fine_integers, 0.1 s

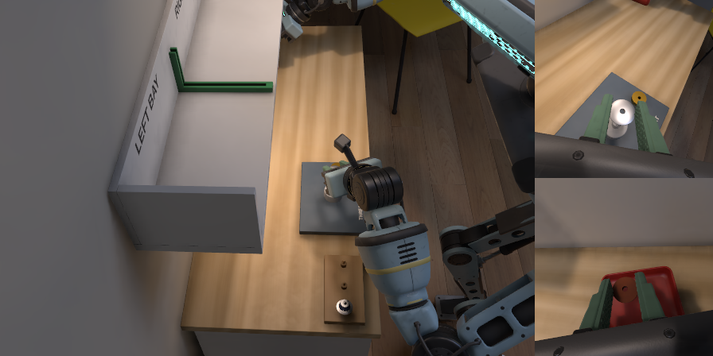R 662 -524 69, 76 16 -63, 20 -98 -1, 29. L 493 -31 115, 28 -74 -62, -94 -35 -1, 29. Base. Camera 582 700 1020, 5 -62 -78, -100 -1 -6
66217,-52411,6912,-27404,-2782,-13069,2853,49309,-3145,11544,20087,-14062,9871,2852,0,0,0

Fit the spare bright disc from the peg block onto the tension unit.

67284,-53508,3411,-27358,-2876,-13086,2284,49340,-3151,11477,20091,-14063,9867,2343,-3,0,-1
